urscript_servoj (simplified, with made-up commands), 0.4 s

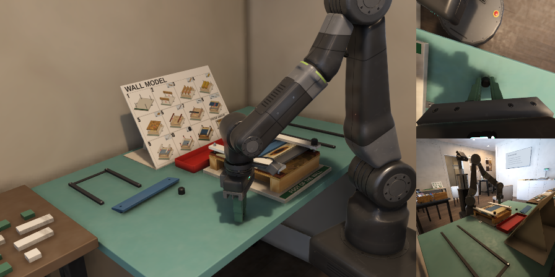R joints -71 21 111 -1 48 35, 234 302 6, 1 -1 -100, -60 80 -1, 18. Torso joints 298. Base. Camera -444 788 534, 80 -48 -36, -53 -85 -5
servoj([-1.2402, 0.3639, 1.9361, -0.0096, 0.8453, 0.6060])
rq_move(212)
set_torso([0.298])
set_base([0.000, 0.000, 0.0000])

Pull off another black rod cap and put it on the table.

servoj([-1.2423, 0.3679, 1.9412, -0.0107, 0.8337, 0.6085])
rq_move(161)
set_base([0.000, 0.000, 0.0005])
